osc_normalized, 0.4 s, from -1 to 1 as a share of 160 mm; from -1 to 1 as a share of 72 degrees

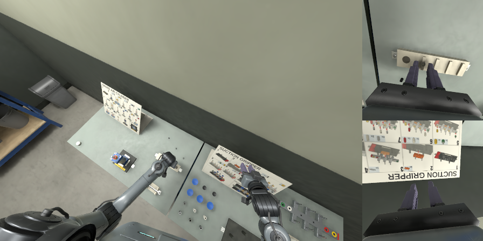R 363 -300 314, 71 0 -71, 0 100 -1, 30. L 302 115 50, 0 0 -100, 26 96 0, 24. Base. Head 15 64. Camera 220 16 992, 42 11 -90, 26 -97 0

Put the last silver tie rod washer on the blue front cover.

[0.000, 0.000, 0.000, 0.000, 0.000, 0.000, 0.37, -0.002, 0.004, -0.064, 0.000, 0.000, 0.000, 0.49, 0.000, 0.000, 0.000, 0.000, 0.000]
